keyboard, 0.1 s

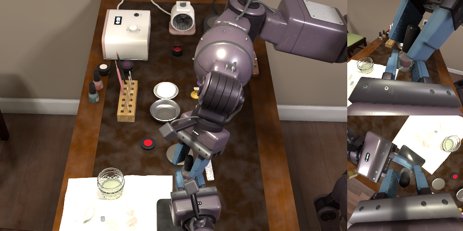R 48 786 591, -31 90 -30, -72 -2 69, 37. L 48 831 590, -18 0 98, 98 2 18, 30. Camera 1047, 2 73 68, 100 -2 0

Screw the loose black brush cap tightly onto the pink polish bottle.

R> s1 i5 l5 L> x30
